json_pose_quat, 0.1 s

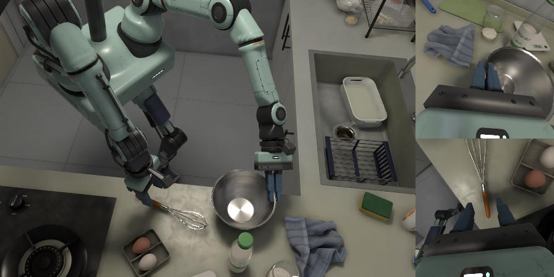R 346 -247 74, 16 5 -99, 28 -96 0, 50. L 606 -39 85, 58 -60 -55, -69 -72 6, 9. Camera 720 -506 985, -34 45 -82, 76 65 4
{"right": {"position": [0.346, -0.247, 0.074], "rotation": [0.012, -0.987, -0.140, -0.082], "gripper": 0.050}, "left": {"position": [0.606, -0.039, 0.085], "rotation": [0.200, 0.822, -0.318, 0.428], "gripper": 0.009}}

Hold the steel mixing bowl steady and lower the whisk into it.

{"right": {"position": [0.374, -0.239, 0.072]}, "left": {"position": [0.607, -0.040, 0.084], "rotation": [0.195, 0.822, -0.319, 0.430], "gripper": 0.000}}
